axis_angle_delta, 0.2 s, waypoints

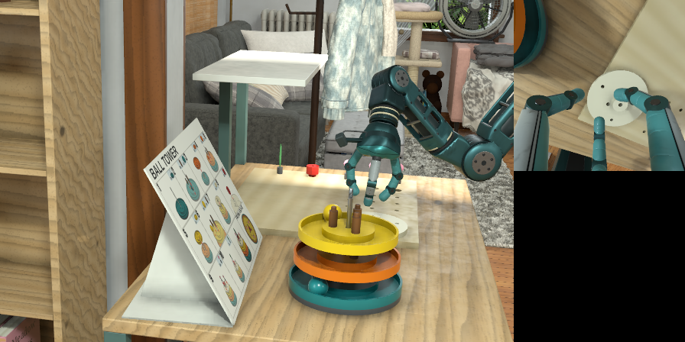R 485 184 117, 12 -3 -99, 1 -100 3, 51, tips 0 -34 152, 29 17 152, -29 17 152. Base. Camera 431 1729 585, 18 -95 -27, -98 -20 3

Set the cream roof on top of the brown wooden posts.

position: -0.4 -4.3 -2.2; rotation: 0.11 0.53 -0.84 5.9; gripper: 5.2; thumb: 0.0 -0.1 0.0; index: 0.1 0.0 0.0; middle: -0.1 0.0 0.0
base: 0.0 0.0 0.0
